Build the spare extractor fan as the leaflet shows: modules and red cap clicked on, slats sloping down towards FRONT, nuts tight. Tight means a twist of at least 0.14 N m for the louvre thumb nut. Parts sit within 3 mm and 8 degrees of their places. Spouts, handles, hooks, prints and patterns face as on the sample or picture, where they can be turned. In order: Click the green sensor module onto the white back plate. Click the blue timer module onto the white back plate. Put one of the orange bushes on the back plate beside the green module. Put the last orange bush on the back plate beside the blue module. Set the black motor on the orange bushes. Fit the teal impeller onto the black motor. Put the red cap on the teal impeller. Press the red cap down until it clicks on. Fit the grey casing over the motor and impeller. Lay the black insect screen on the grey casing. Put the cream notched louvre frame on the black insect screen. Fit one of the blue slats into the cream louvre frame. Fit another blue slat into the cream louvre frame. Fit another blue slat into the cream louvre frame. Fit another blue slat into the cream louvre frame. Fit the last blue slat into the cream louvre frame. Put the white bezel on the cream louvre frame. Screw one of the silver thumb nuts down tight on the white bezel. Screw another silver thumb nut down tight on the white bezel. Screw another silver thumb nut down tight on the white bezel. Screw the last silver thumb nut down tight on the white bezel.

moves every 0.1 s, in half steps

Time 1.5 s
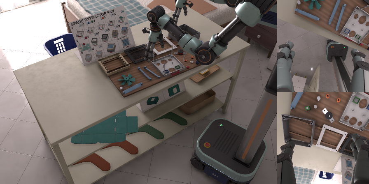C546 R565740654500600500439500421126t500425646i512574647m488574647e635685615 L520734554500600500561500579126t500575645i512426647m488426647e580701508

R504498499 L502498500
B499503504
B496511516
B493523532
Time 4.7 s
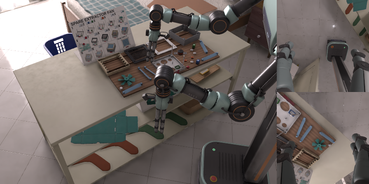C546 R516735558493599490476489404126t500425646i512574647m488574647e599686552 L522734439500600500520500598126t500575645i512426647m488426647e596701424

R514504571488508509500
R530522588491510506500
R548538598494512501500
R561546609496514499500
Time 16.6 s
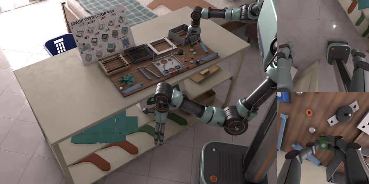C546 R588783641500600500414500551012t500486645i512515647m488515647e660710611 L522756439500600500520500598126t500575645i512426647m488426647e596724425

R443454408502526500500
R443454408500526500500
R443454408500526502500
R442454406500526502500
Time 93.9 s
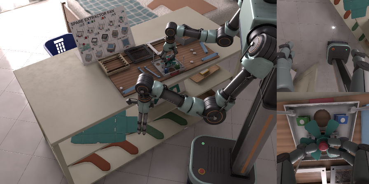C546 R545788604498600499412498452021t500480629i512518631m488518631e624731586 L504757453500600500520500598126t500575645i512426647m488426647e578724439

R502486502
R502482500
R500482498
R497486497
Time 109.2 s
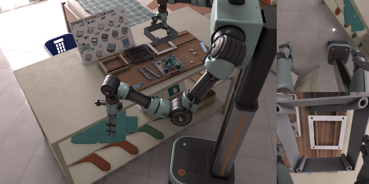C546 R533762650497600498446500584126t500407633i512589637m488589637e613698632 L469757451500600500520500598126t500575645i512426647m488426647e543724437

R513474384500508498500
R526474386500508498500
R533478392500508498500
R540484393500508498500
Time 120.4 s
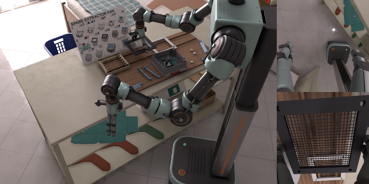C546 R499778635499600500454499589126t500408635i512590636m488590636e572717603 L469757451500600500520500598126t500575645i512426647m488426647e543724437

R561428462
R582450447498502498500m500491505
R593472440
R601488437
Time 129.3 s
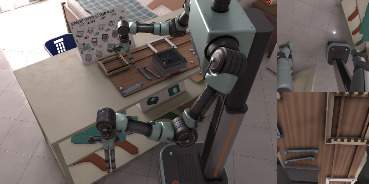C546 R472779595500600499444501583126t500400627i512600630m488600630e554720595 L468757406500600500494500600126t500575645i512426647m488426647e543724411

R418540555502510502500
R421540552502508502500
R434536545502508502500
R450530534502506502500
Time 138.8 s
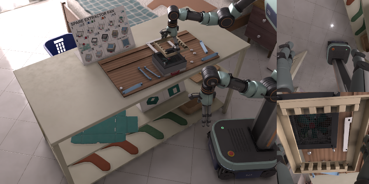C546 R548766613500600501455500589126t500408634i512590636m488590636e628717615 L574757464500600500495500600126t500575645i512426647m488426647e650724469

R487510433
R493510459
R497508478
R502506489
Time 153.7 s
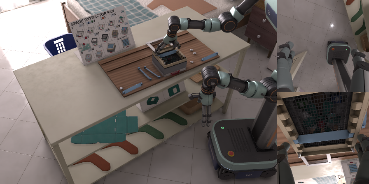C546 R543774611491598519407499463126t500416640i512582642m488582642e629718605 L574757464500600500495500600126t500575645i512426647m488426647e650724469

hold
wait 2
R506490501t500497498i500503498m500503498
R515480503498498498500
R534476507495496497500
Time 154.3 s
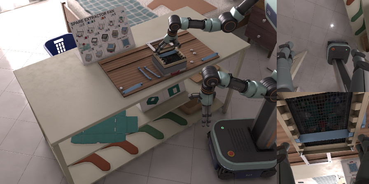C546 R544772611491598519407499463126t500415639i512584640m488584640e630719605 L574757464500600500495500600126t500575645i512426647m488426647e650724469

R556478512493496495500
R582486517490494494500
R599492521490492492500
R610500523488492490500
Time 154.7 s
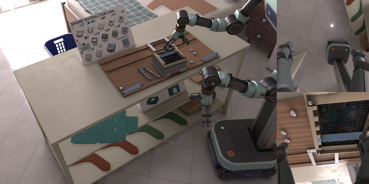C546 R560769614494599512409500458126t500414639i512585640m488585640e642727610 L574757464500600500495500600126t500575645i512426647m488426647e650724469

R613504522486490491500
R611506520486490491500
R613506522486490491500
R613506522486492491500
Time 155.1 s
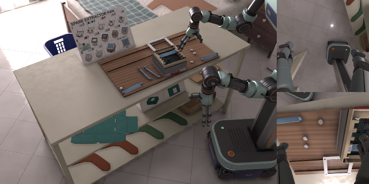C546 R581770618499600503412500453126t500414639i512585640m488585640e661732624 L574757464500600500495500600126t500575645i512426647m488426647e650724469

R614508524486492491500
R612516524486492493500
R605528522486492493500
R594546516486492493500
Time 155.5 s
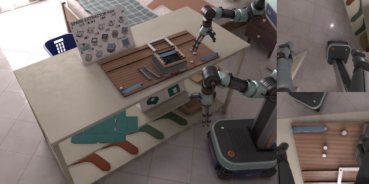C546 R608774623505600492416500446126t500414639i512585640m488585640e682727644 L574757464500600500495500600126t500575645i512426647m488426647e649724469

R579560515486492493500
R551564509489494494500
R526562505493496495500
R511548502
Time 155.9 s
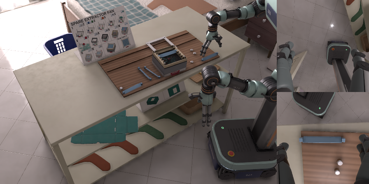C546 R620787625510598484418499442126t500414639i512585640m488585640e692722649 L574757464500600500495500600126t500575645i512426647m488426647e649724469

R504530499498498500500
R502514500
hold
hold
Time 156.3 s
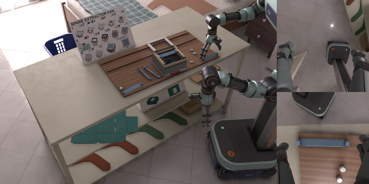C546 R620792625510598484419498442126t500414639i512585640m488585640e692723647 L574757464500600500495500600126t500575645i512426647m488426647e649724469

hold
hold
hold
R502504500
R502510500
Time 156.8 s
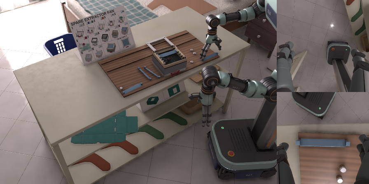C546 R620792625510598484419498442126t500414639i512585640m488585640e692723647 L574757464500600500495500600126t500575645i512426647m488426647e649724469

R502518500
R500522500
R502520500
R502514500
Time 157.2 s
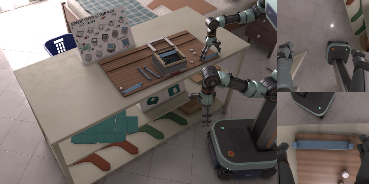C546 R620797625510598484419498442126t500414639i512585640m488585640e692725645 L574757464500600500495500600126t500575645i512426647m488426647e649724469

hold
hold
hold
Rt500509506i500492505m500493505
Rt500513507i500488507m500489507
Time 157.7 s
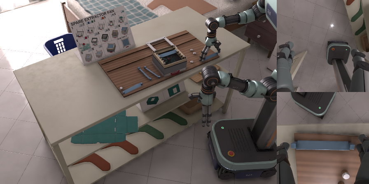C546 R620797625510598484419498442126t500417641i512582642m488583641e692725644 L574757464500600500495500600126t500575645i512426647m488426647e649724469

Ri500488506m500489506
Rt500502501i500495503m500498501
Rt500497499i500497502m500500499
Rt500499499i500497501m500496501
Rt500504501i500493502m500493503
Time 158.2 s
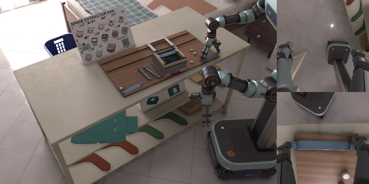C546 R620797625510598484419498442126t500419643i512574647m488580643e692725644 L574757464500600500495500600126t500575645i512426647m488426647e649724469

Rt500509503i500492502m500492504
hold
Rt500508504i500495501m500491504
Rm500490504
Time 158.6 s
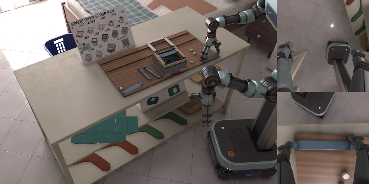C546 R620797625510598484419498442126t500422644i512565649m488580643e692725644 L574757464500600500495500600126t500575645i512426647m488426647e649724469

Rt500509504i500495500m500487506
hold
R502494500
R502482500
R502462500t500507503i500501500m500489505
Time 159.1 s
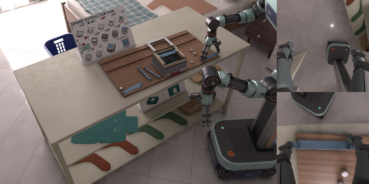C546 R620795625510598484419498442126t500422644i512561649m488580644e692725645 L574757464500600500495500600126t500575645i512426647m488426647e649724469

R502440502t500506502i500503499m500490504
R491422498500502500500t500504502i500504499m500491504
R470408496i500504499m500492503
R443414492500504500500t500503502i500503499
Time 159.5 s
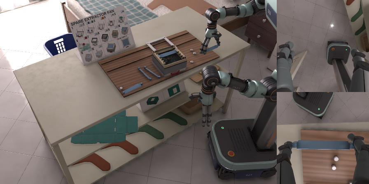C546 R616778625509598484418498443126t500421644i512565648m488580644e689721653 L575757464500600500495500600126t500575645i512426647m488426647e649724469

R413430489i500503499m500494502
R394456485500504500500t500506503i500501500m500493503
R384476483502504500500t500510504i500497501m500491504
R385490482502504500500t500511504i500496501m500490504
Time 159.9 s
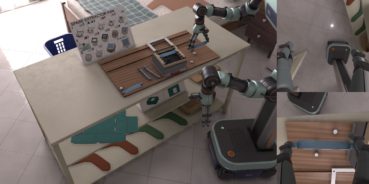C546 R593770621509598484416499445126t500422644i512565648m488580644e668727642 L574757464500600500495500600126t500575645i512426647m488426647e649724469

R384494483i500496501m500488505
R384496483500504502500t500508503
R384496485
R386496484502504502500t500507502
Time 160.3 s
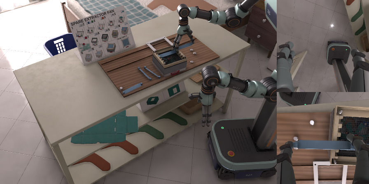C546 R567769618509598484415499447126t500423645i512562648m488581644e644725628 L574757464500600500495500600126t500575645i512426647m488426647e650724469

R384498485502504502500t500506502m500488505
R394500485501504504500
R415504488501504504500t500506502i500501499m500489504
R439506493t500505502i500502499m500490504
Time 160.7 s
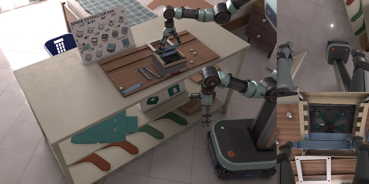C546 R546770614508598484414499450126t500422644i512562648m488580644e623712620 L574757464500600500495500600126t500575645i512426647m488426647e650724469

R460508497t500504502i500503500m500491504
R484508500t500504502i500503500m500492504
R496504499t500504502i500503500m500493503
Rt500506503i500499500m500492504
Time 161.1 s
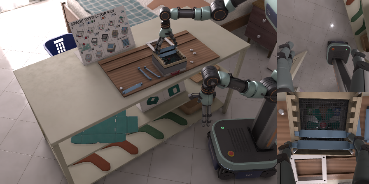C546 R541772614508598484414499450126t500421644i512566648m488580644e617706618 L574757464500600500495500600126t500575645i512426647m488426647e650724469

Rt500507503
R504498501t500508503i500497500m500491503
R504500501502500498500m500490504
R502502502503500495500
R502502500t500505502i500501500m500491504
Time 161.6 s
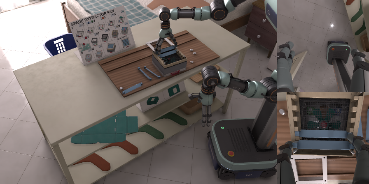C546 R542772614509598485414500450126t500422644i512563648m488580644e615705618 L574757464500600500495500600126t500575645i512426647m488426647e650724469

R502504500t500504502i500503500
R502504500t500503501m500492503
R500500500t500503501i500502499
R500498500t500505502i500499500m500492503
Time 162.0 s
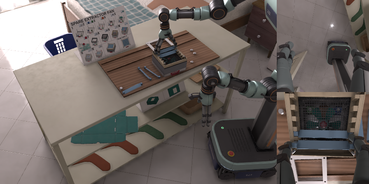C546 R541773614510598485414501450126t500421644i512566648m488580644e615704617 L574757464500600500495500600126t500575645i512426647m488426647e650724469

R502500500499500504500t500509504i500498501m500491504
R504500499i500498501
R504500501498500502500
Rt500509503i500498500m500489504
